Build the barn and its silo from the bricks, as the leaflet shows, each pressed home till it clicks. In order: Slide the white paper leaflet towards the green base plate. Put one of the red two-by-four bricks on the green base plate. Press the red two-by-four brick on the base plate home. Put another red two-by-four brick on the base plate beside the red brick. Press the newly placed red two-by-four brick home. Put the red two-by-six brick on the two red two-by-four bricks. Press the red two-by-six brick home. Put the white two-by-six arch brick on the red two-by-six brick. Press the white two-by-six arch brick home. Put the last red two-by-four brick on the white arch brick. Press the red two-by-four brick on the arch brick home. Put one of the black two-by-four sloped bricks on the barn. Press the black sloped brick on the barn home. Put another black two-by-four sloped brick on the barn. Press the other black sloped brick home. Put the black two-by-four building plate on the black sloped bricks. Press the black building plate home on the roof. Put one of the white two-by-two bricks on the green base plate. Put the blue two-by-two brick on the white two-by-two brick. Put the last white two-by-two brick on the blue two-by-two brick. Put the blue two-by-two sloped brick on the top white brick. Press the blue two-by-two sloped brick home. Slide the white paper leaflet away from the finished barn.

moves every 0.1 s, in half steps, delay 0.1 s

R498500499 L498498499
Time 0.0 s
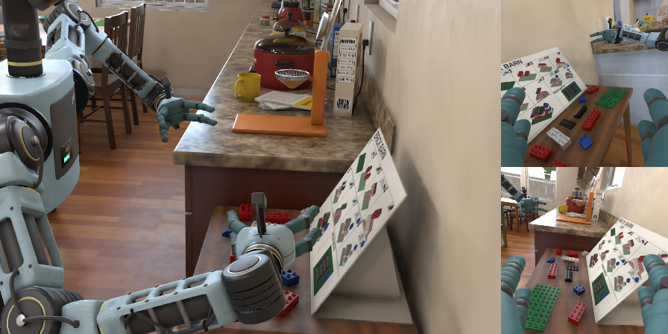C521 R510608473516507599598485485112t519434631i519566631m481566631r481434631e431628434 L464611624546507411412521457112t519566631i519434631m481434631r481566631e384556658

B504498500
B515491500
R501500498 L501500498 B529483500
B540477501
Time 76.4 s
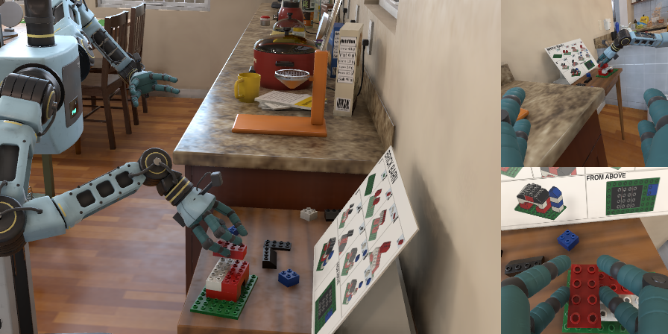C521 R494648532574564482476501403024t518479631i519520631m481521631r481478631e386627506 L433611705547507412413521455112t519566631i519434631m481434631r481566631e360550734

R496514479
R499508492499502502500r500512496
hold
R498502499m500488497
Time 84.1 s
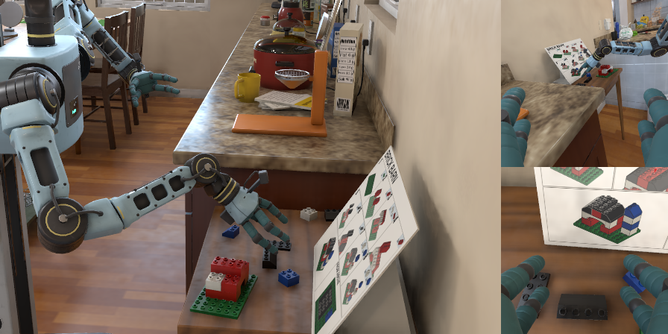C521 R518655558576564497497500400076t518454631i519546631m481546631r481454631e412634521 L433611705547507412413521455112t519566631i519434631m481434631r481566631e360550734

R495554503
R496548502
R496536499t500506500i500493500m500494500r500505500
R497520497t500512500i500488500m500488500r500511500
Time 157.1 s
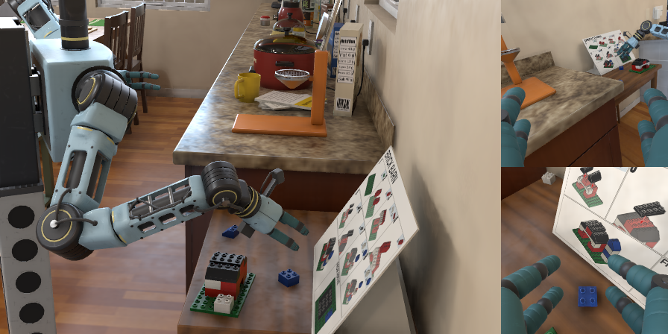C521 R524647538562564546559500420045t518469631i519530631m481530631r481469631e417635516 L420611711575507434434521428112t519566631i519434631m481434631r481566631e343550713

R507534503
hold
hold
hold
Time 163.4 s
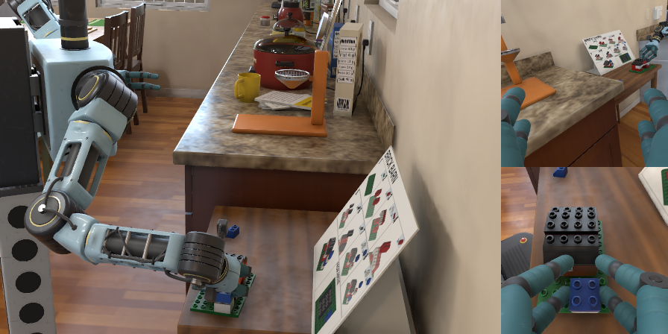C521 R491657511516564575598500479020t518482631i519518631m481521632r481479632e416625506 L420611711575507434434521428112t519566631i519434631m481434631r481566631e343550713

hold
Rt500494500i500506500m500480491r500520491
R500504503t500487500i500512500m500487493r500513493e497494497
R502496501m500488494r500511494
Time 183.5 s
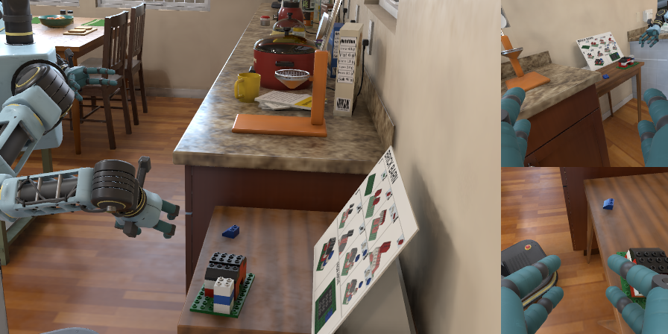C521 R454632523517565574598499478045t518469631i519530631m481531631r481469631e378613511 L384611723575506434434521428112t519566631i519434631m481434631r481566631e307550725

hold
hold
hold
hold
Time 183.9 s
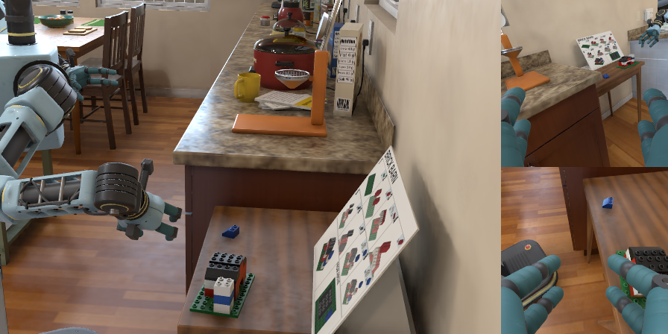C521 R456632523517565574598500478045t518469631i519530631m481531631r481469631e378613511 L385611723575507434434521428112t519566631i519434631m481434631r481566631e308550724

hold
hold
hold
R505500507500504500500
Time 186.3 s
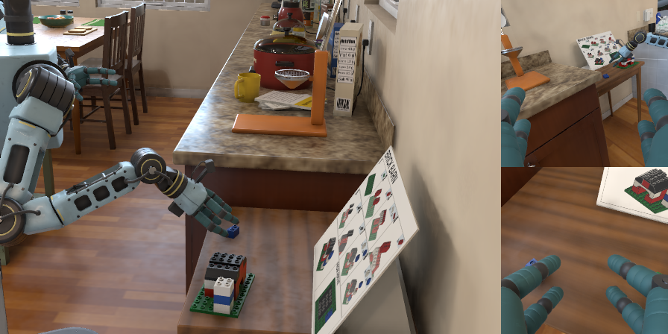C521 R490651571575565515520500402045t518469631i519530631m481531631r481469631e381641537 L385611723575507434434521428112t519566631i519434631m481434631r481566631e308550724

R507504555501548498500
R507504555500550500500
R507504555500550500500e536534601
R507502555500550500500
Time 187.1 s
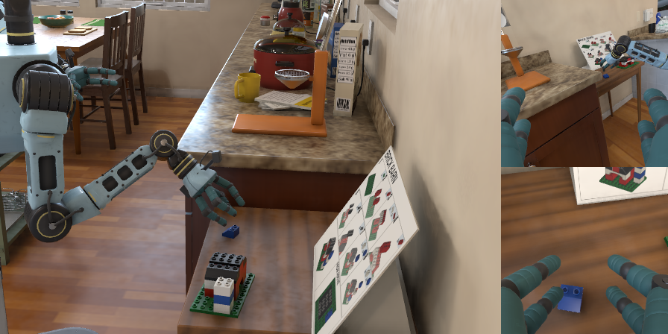C521 R492653588572564474467500406045t518469631i519530631m481531631r481469631e392651569 L385611723575507434434521428112t519566631i519434631m481434631r481566631e308550724

R502500523500522500500
R501500511
hold
hold
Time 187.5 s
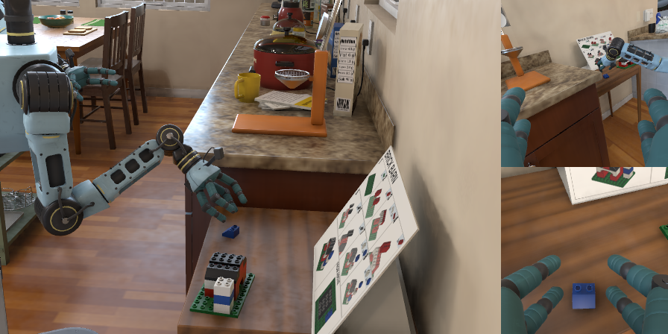C521 R493653591569564467458500409045t518469631i519530631m481531631r481469631e394650575 L385611723575507434434521428112t519566631i519434631m481434631r481566631e308550724

hold
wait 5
R498512496
R498528496
R498546496501498498500
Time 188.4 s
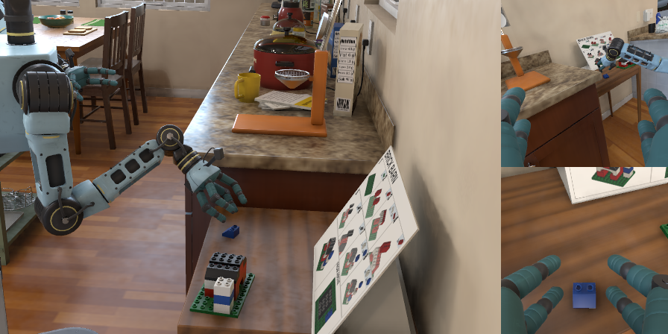C521 R493655591569564468458500409045t518469631i519530631m481531631r481469631e394650575 L385611723575507434434521428112t519566631i519434631m481434631r481566631e308550724

R498556496e484500479
R500550497
R500536497t500506500i500494500m500494500r500506500
R500520497t500503499i500497499m500496499r500503499
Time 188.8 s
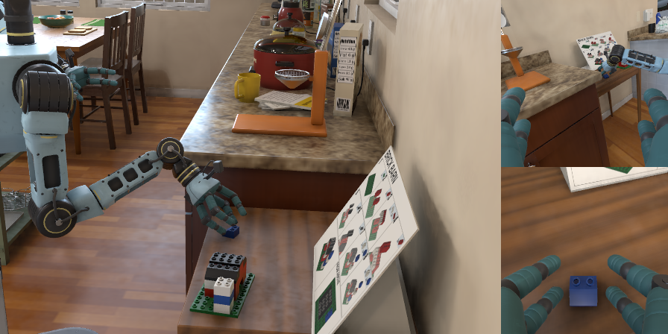C521 R493663591570564468458500409043t518470631i519530631m481530631r481470631e391650572 L385611723575507434434521428112t519566631i519434631m481434631r481566631e308550724

R498510499t500510498i500485497m500485497r500515497
Rt500505500i500495500m500495500r500505500
Ri500497501m500496501r500504501
R500502497t500503501i500498501m500502501r500497501
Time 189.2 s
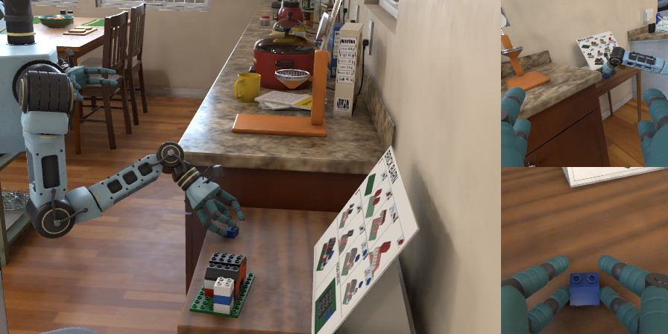C521 R492664591570564468458500409028t518478631i519522631m481523631r481477631e391650572 L385611723575507434434521428112t519566631i519434631m481434631r481566631e308550724

Rt500502499i500496499m500495499r500504499
Rt500511496i500484494m500482494r500518494
R500498497t500517493i500474488m500471487r500529487
R498488499t500517492i500474487m500470485r500531485
R498476499t500508496i500486493m500473487r500528487
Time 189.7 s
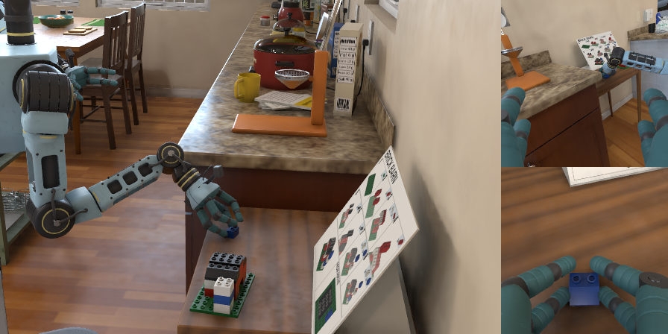C521 R493664591570564468458500409000t519491626i519504624m481521631r481479630e391650572 L385611723575507434434521428112t519566631i519434631m481434631r481566631e308550724

R498464499t500490505i500516507m500498501r500503501
R500458497t500489505i500517507
R500468497m500497501r500504501
R500482497t500497502i500507503m500495500r500506500
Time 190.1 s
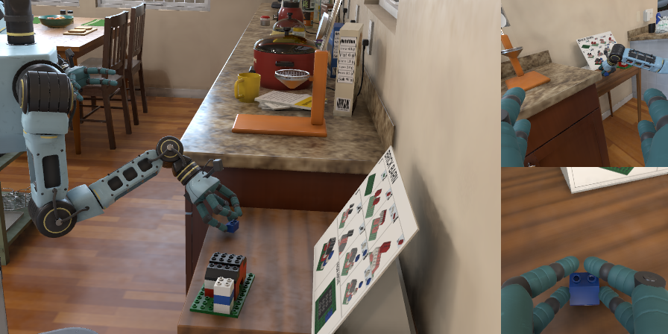C521 R492659591570564469459501409015t518483630i519514629m481522632r481478632e392650573 L385611723575507434434521428112t519566631i519434631m481434631r481566631e308550724

Rm500494499
Rm500493498r500507498
Rm500492498r500507498
Rr500508498
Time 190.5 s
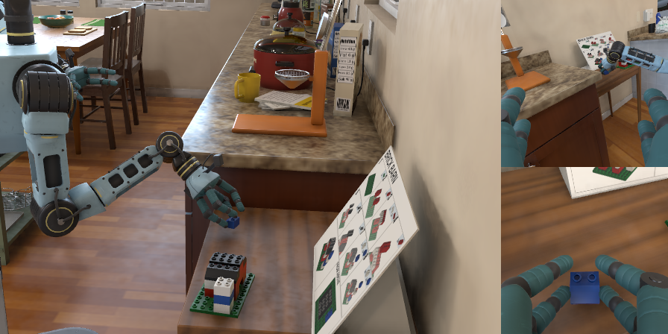C521 R492657591570564468458500409021t518482632i519518631m481522632r481478632e392650574 L385611723575507434434521428112t519566631i519434631m481434631r481566631e308550724

R501498493500498500500m500491498r500508498
R500496484500492500500m500491497r500509497
R499490466500482500500m500490497
R499484448500470500500r500510497e483496429
R498476429500460500500m500489497r500511497e478492407
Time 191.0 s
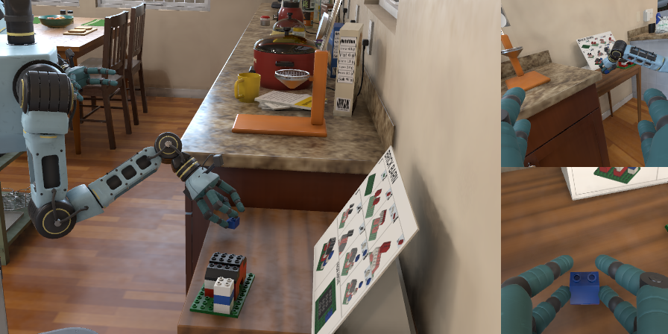C521 R493656587572564474466500406020t518482632i519518631m481522632r481478632e391650568 L385611723575507434434521428112t519566631i519434631m481434631r481566631e308550724

R499472422500454500500m500489496r500511496e475484392
R500470418500452500500m500488496r500512496e473476388
R500472418500452500500e474466386
R498474416500450500500m500487496r500513496
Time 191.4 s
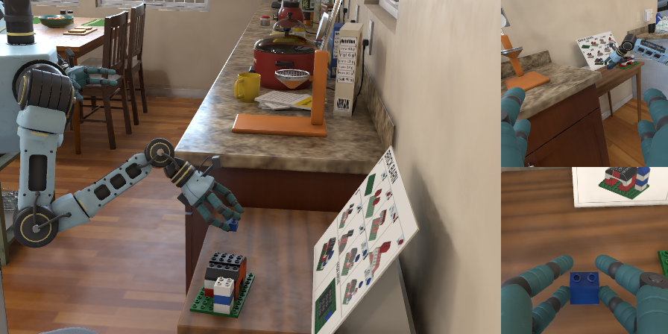C521 R493652574576564494492500400020t518482632i519518631m481521632r481479632e386647550 L385611723575507434434521428112t519566631i519434631m481434631r481566631e308550724

R497474418500450500500
R499474419500450500500m500486495r500514495
R499476419500452500500
R500478418503452500500m500485495r500515495
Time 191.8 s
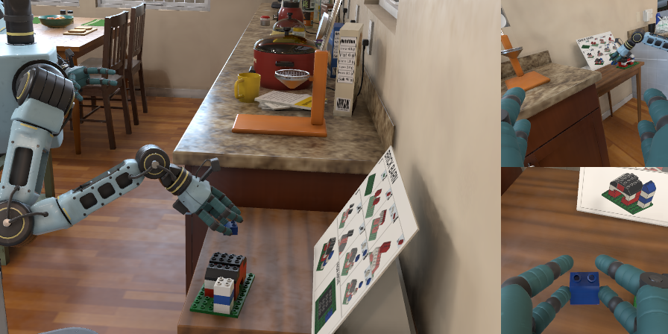C521 R492648562575565515521499402020t518482632i519518631m481521632r481479632e382638533 L385611723575507434434521428112t519566631i519434631m481434631r481566631e308550724

R500478418503452500500
R500478418503452500500m500484495r500516495
R499480419501450498500m500484494r500516494
R499482419500450500500m500483494r500517494
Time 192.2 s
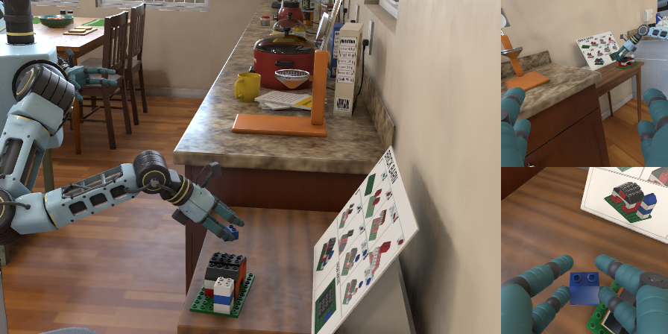C521 R492645548567565536547500412020t518482632i519518631m481521632r481479632e382629522 L385611723575507434434521428112t519566631i519434631m481434631r481566631e308550724

R500482420500450500500
R500484420500452500500r500518494
R500484420501452498500m500482494
R499486419501450498500r500519493
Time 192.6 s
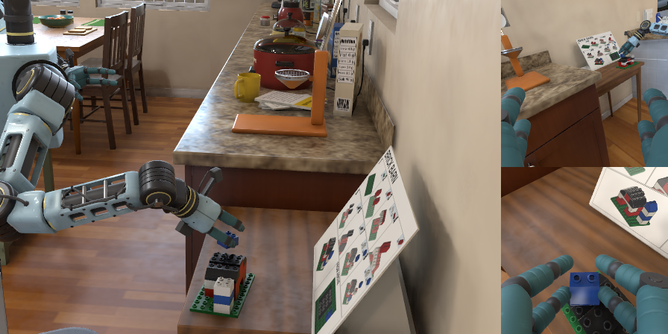C521 R492643535555565553569500428020t518482632i519518631m481521632r481479632e388624516 L385611723575507434434521428112t519566631i519434631m481434631r481566631e308550724

R499488419500450500500m500481494
R499490419500450500500m500481493
R500492420499452502500m500480493r500520493
R499494422499452502500
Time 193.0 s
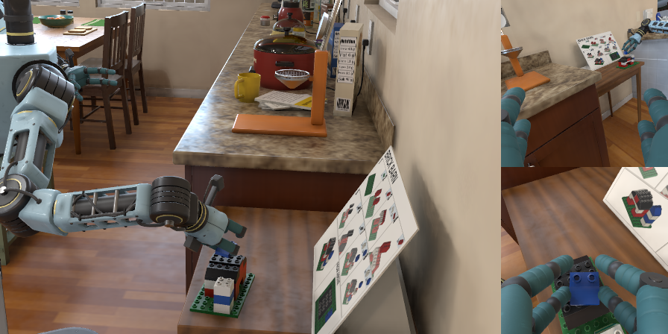C521 R491641522538564567587500451020t518482632i519518631m481521632r481479632e400617511 L385611723575507434434521428112t519566631i519434631m481434631r481566631e308550724

R499498425499454502500r500521492
R499506435499460502500m500479492
R498520449499470502500r500522492
R497530469497482500500m500478492
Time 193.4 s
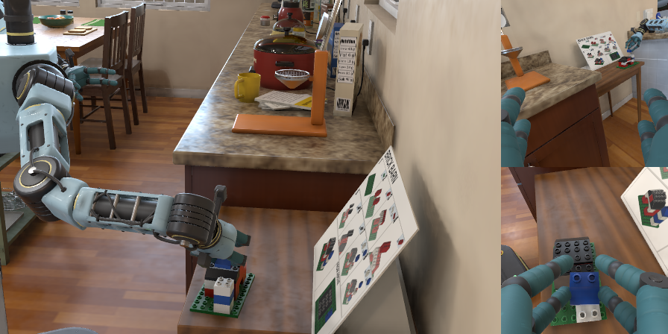C521 R491641511521563575596501473020t518482632i519518631m481521632r481479632e414607509 L385611723575507434434521428112t519566631i519434631m481434631r481566631e308550724

R495532483r500523491
R498524493m500477491
R498514499
Rm500476491r500524491
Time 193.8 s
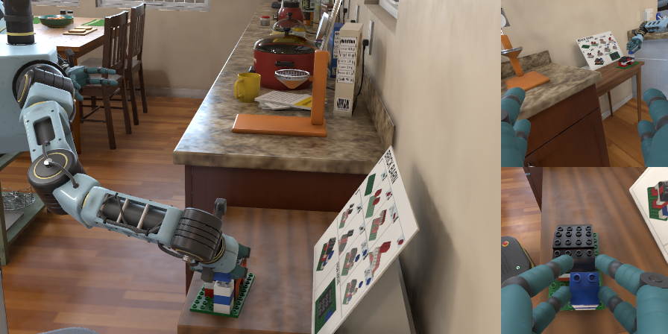C521 R491646509518564575597500476020t518482632i519518631m481521632r481479632e417606510 L385611723575507434434521428112t519566631i519434631m481434631r481566631e308550724

hold
Rm500475490r500524490
Rr500525490
hold
Rm500474490
Rm500474489r500526489
hold
Rm500473489r500527489
hold
R499498502
Rm500472488r500528488
hold
Rm500471488
R497500500r500529488
R497502500500498500500m500471487r500529487
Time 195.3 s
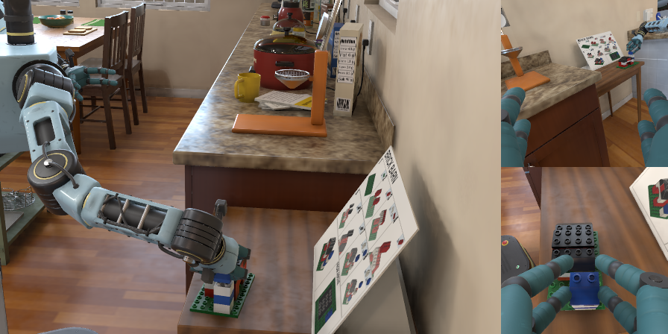C521 R491646509518564574597500476020t518482632i519518631m481521632r481479632e417606510 L385611723575507434434521428112t519566631i519434631m481434631r481566631e308550724

R498502499m500470487
R498504499r500530487
R500506500500498500500m500470486r500530486
R500506500
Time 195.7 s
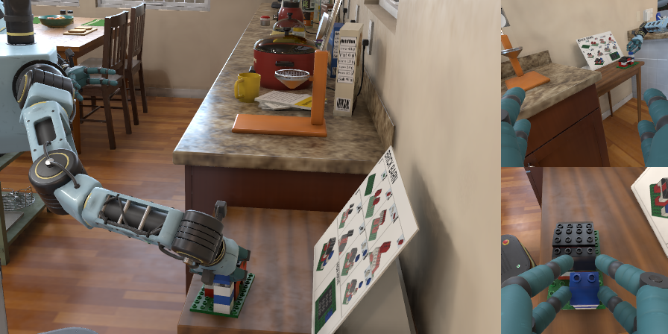C521 R490647509517564575597501477020t518482632i519518631m481521632r481479632e417606510 L385611723575507434434521428112t519566631i519434631m481434631r481566631e308550724

R500508500m500469486r500531486
R499508502
R499508502m500469485r500532485
R500514503m500468485
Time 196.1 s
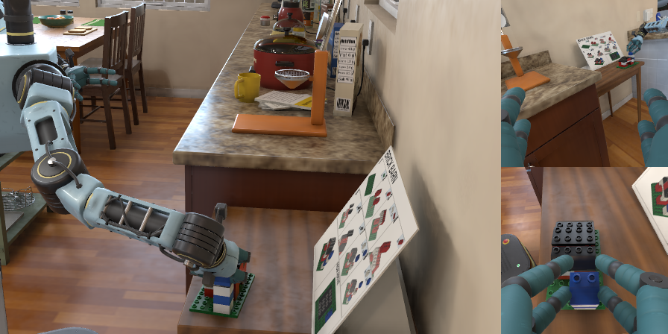C521 R490648509517564575597500478020t518482632i519518631m481521632r481479632e418606510 L385611723575507434434521428112t519566631i519434631m481434631r481566631e308550724

R500518503
hold
R500510503t500494499i500506500m500472486r500528486
R499504502t500488500i500512500m500480489r500521489
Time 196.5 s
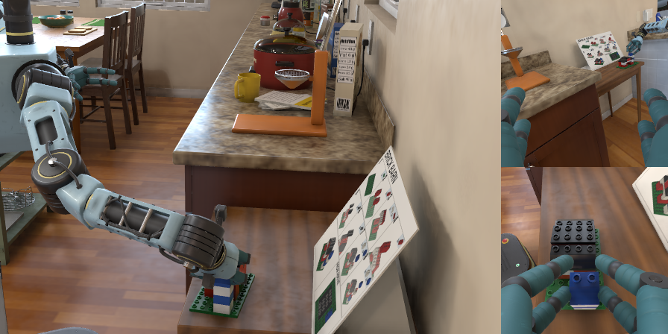C521 R490649509517564575597500478022t518481631i519519631m481521632r481479631e418606510 L385611723575507434434521428112t519566631i519434631m481434631r481566631e308550724

R499498502t500489500m500481490r500519490
R500496500m500483491r500517491
Rm500484492r500516492
Rm500486494r500514494
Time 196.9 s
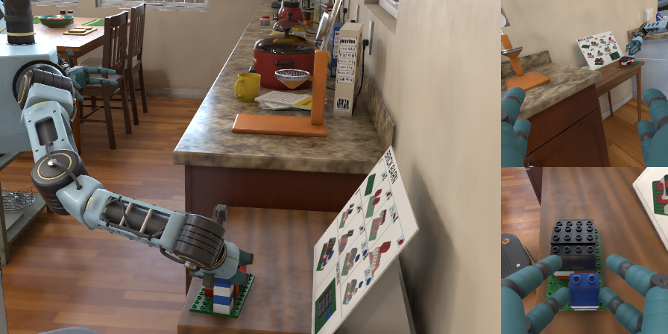C521 R491649509517564575597501478044t518470631i519530631m481521629r481479629e418606510 L385611723575507434434521428112t519566631i519434631m481434631r481566631e308550724

Rm500488495r500513495
Rm500489496r500511496
Rm500491497r500509497
Rm500492497r500508497
R497498500m500494498r500506498
Rm500495499r500505499
Rm500497499r500503499
Rm500499500r500502500
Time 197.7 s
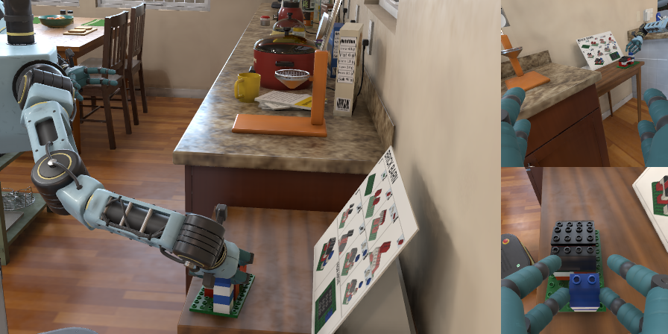C521 R491648509517564575597501478044t518470631i519530631m481522629r481478629e418606510 L385611723575507434434521428112t519566631i519434631m481434631r481566631e308550724

Rm500500501r500501500
Rm500501501r500499501
Rm500502501r500497501
Rm500503501r500496501
Rm500505501r500494501
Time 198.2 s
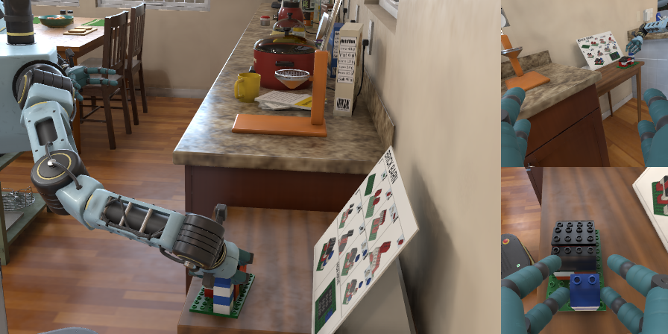C521 R491648509517564575597501478044t518470631i519530631m481524630r481476630e418606510 L385611723575507434434521428112t519566631i519434631m481434631r481566631e308550724

Rm500506501r500494501
hold
R500492500
R499480502
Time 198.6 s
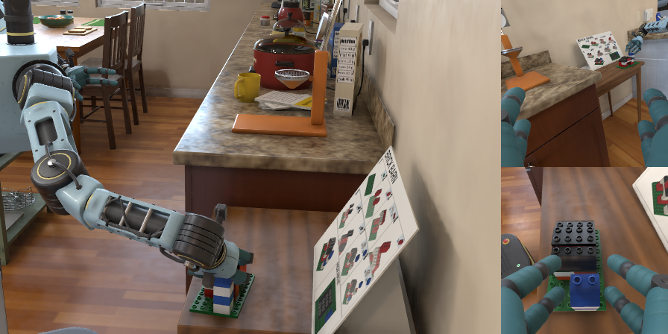C521 R491648509517564575597501478044t518470631i519530631m481530631r481470631e418606510 L385611723575507434434521428112t519566631i519434631m481434631r481566631e308550724

R497466503497500500500
R493458505493498499500
R487464513485498503500e467494486
R477478522472498506500
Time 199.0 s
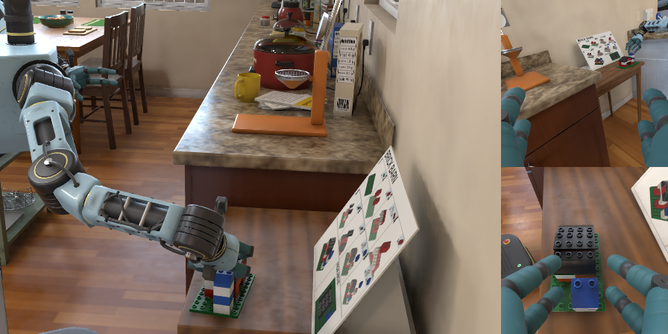C521 R490643510516566573598500478044t518470631i519530631m481530631r481470631e415606509 L385611723575507434434521428112t519566631i519434631m481434631r481566631e308550724

R470492530464500509500
R468498530460500508500
R471504526465500508500
R480514518476500504500
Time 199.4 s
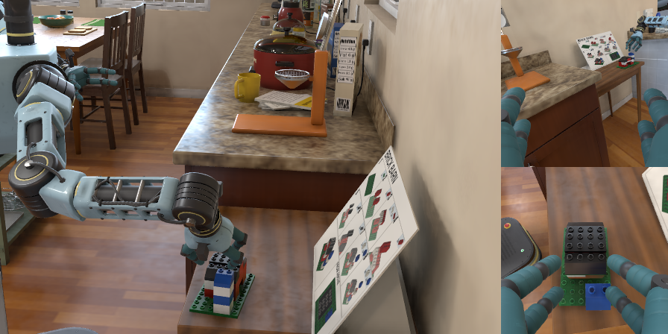C521 R486642514513580558598500478044t518470631i519530631m481530631r481470631e406607507 L385611723575507434434521428112t519566631i519434631m481434631r481566631e307550724

R490524510487500503500
R496530505
R499528502
R498526499
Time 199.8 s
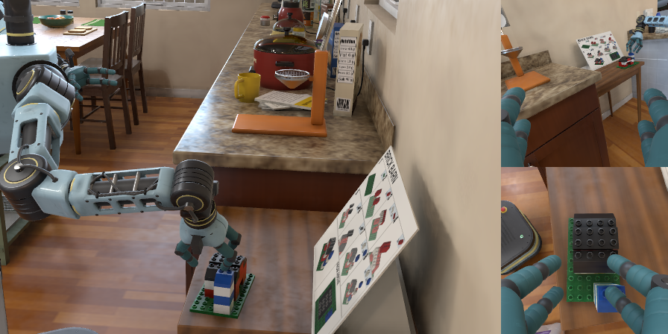C521 R484645515512585551598499478044t518470631i519530631m481529630r481470631e404608507 L385611723575507434434521428112t519566631i519434631m481434631r481566631e308550724

R497516497m500502501
R500500497
R503482497m500502502
R508468496
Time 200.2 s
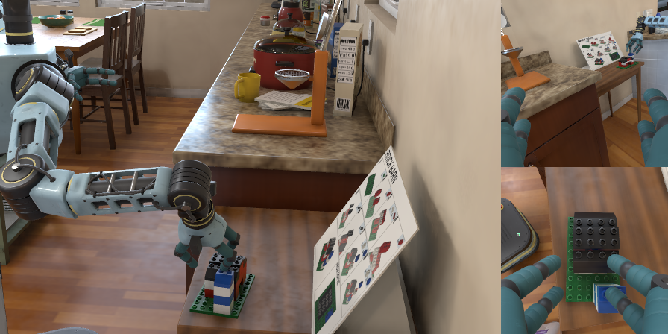C521 R484645516513585551598498478044t518470631i519530631m481530630r481470631e404608507 L385611723575507434434521428112t519566631i519434631m481434631r481566631e308550724

R518462497
R533468494m500499500
R536480493
R528490494
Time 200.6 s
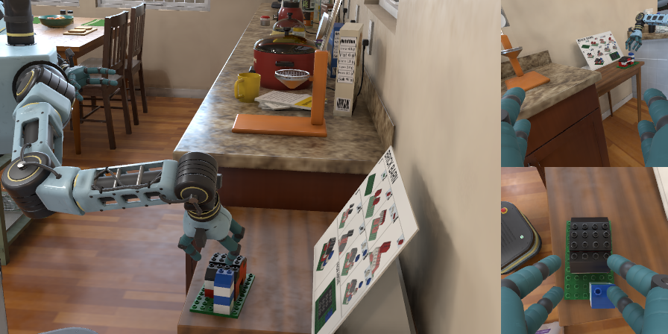C521 R487640515511585552598500478044t518470631i519530631m481531632r481470631e410605507 L385611723575507434434521428112t519566631i519434631m481434631r481566631e307550724

hold
hold
hold
hold
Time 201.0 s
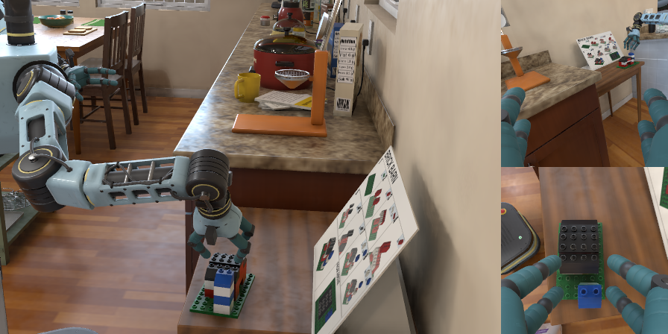C521 R490639514511585552598500478044t518470631i519530631m481531631r481470631e411603507 L385611723575507434434521428112t519566631i519434631m481434631r481566631e308550724

R500492510503500500500t500504500i500496500m500495500r500504500
R500484523506498499500t500506498i500491498m500491498r500509498
R500468544513498497500t500503500i500496500m500496500r500504500e496500499
R501456565517498495500t500507499i500489498m500489498r500511498
